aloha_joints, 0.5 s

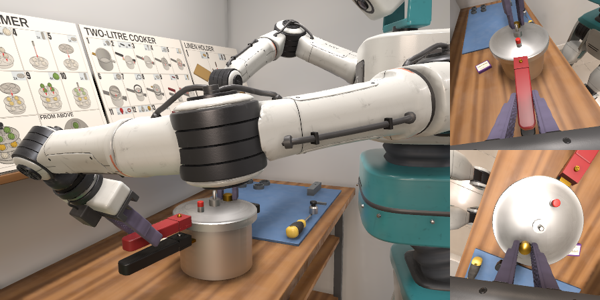R joints 119 21 -122 103 114 -66 157, 428 -82 159, 1 0 -100, 100 4 1, 24. L joints 82 39 -89 61 -49 85 -94, 520 160 141, -25 -66 -71, -93 36 0, 30. Torso joints 372. Base. Camera 194 789 412, 26 -95 -16, -97 -26 -3
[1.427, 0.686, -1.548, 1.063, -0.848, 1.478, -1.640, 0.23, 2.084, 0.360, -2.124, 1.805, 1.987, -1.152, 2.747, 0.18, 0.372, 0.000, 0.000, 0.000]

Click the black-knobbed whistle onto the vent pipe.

[1.427, 0.688, -1.547, 1.064, -0.846, 1.479, -1.639, 0.00, 2.085, 0.360, -2.126, 1.804, 1.988, -1.153, 2.753, 0.30, 0.372, 0.000, 0.000, 0.000]
